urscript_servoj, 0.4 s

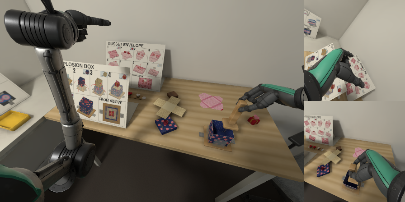R joints 42 69 -32 116 80 -52 49, 507 -190 216, -2 61 -79, 100 0 -2, 9, tips 15 28 124, 16 59 125, 6 45 63, -10 42 56, -22 41 51. L joints 39 14 4 138 -14 -94 95, 509 318 455, 96 -20 -20, -20 -98 1, 67, tips 15 9 124, 15 -102 125, 6 -44 74, -10 -40 66, -21 -38 60. Torso joints 266. Base. Camera 128 23 526, 71 21 -67, 26 -97 -3
servoj([0.7245, 1.2040, -0.5634, 2.0220, 1.3935, -0.9138, 0.8538]) # right
rq_move(230) # right
set_thumb([0.015, 0.028, 0.124]) # right
set_index([0.016, 0.059, 0.125]) # right
set_middle([0.006, 0.045, 0.063]) # right
set_ring([-0.010, 0.042, 0.056]) # right
set_little([-0.022, 0.041, 0.051]) # right
servoj([0.6743, 0.2378, 0.0632, 2.4137, -0.2369, -1.6476, 1.6534]) # left
rq_move(76) # left
set_thumb([0.015, 0.009, 0.124]) # left
set_index([0.015, -0.102, 0.125]) # left
set_middle([0.006, -0.044, 0.074]) # left
set_ring([-0.010, -0.040, 0.066]) # left
set_little([-0.021, -0.038, 0.060]) # left
set_torso([0.266])
set_base([0.000, 0.000, 0.0000])

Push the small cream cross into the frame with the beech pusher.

servoj([0.7197, 1.2477, -0.5185, 1.9592, 1.5636, -0.9358, 0.6726]) # right
rq_move(255) # right
set_thumb([0.017, 0.044, 0.120]) # right
set_index([0.019, 0.044, 0.120]) # right
set_ring([-0.010, 0.042, 0.057]) # right
set_little([-0.021, 0.041, 0.051]) # right
servoj([0.6182, 0.2020, -0.2428, 2.3521, -0.4238, -1.7504, 1.7271]) # left
set_index([0.015, -0.103, 0.125]) # left
set_ring([-0.010, -0.040, 0.067]) # left
set_little([-0.021, -0.038, 0.061]) # left
set_base([0.000, 0.000, -0.0002])
